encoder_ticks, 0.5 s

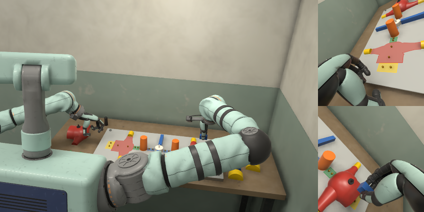R joints 99 102 -91 107 100 -55 45, 533 -416 139, 1 -1 -100, 100 2 1, 10, tips 13 28 104, 18 50 105, 4 50 105. L joints 72 45 -49 94 97 -74 38, 559 45 66, -14 -16 -98, -72 70 -1, 21, tips 13 -16 90, 14 -62 91, 5 -37 62. Torso joints 193. Base. Camera -466 -357 760, 89 11 -45, 14 -99 4
3178,3211,1010,3264,3191,1422,2565,10,13,28,104,18,50,105,4,50,105,2870,2564,1487,3119,3149,1210,2480,21,13,-16,90,14,-62,91,5,-37,62,193,0,0,2048

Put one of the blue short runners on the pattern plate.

3199,3044,1042,3299,3089,1330,2831,0,14,41,100,17,41,102,4,46,103,2884,2559,1536,2950,3331,1118,2105,21,13,-16,91,14,-63,92,5,-37,62,193,0,0,2048
